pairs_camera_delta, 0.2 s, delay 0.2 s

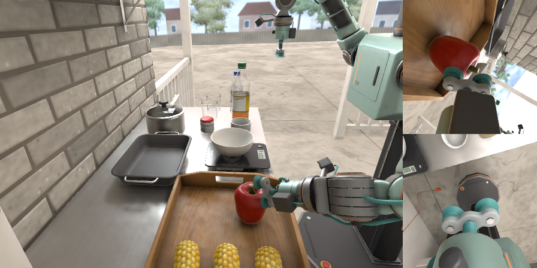R 303 -305 930, 4 90 44, 13 -44 89, 40. L 138 133 549, -61 15 78, -36 -93 -10, 0. Camera 467, -4 -90 -44

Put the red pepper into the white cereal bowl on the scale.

L: position x=-3 y=-8 z=-2 rotation rx=-0.1 ry=-0.1 rz=+0.0
